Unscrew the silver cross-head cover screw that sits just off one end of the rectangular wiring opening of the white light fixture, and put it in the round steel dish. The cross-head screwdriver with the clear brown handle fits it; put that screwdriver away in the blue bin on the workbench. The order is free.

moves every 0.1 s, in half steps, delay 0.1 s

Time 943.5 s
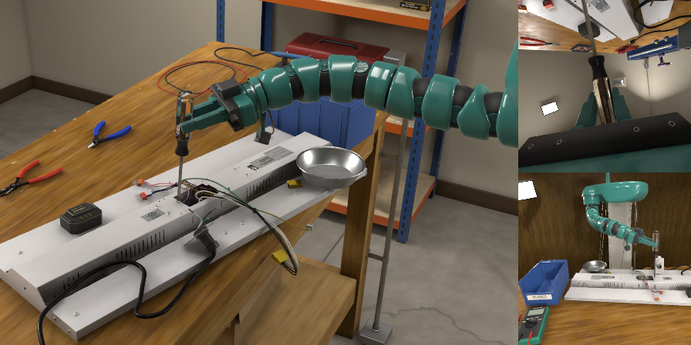C529 R468646555409526467536505407025e579631559

R504506500
R508504501
R508496501
R504490501501502496500
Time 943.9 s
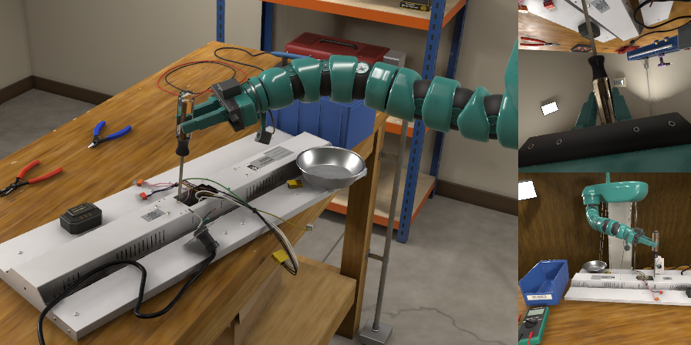C529 R468646555409526467536505407025e580632559

R491488501499516493500
R481494499496532490500
R479496498497542490500
R484496502497546492500
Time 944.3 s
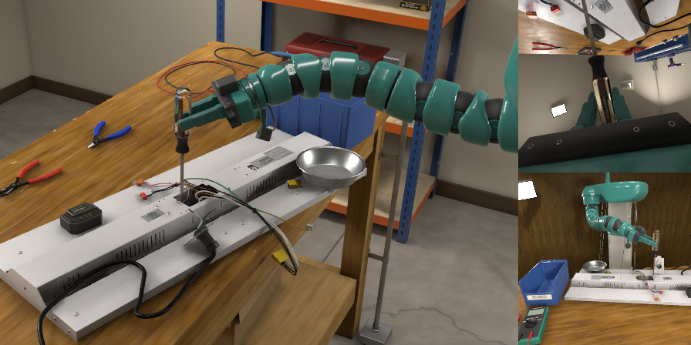C529 R466645556408531477525502403025e579632555

R486496503496550494500
R491500505498554495500
R497498503501558498500e477512402
R504498501502562501500
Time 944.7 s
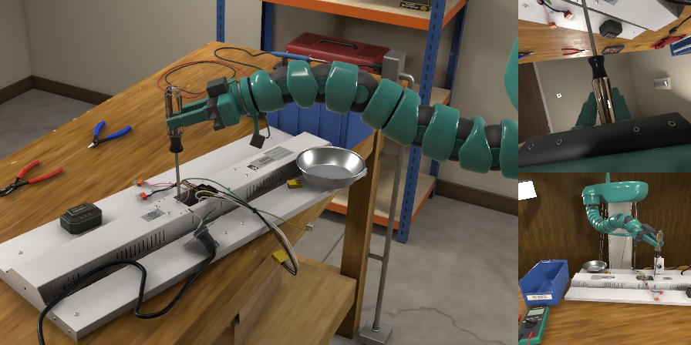C529 R463645557407536508491499400025e575637539

R511496500502560505500e475498395
R518494499503560508500e477490398
R520494497503558510500e476472404
R523496496502552512500e476462415
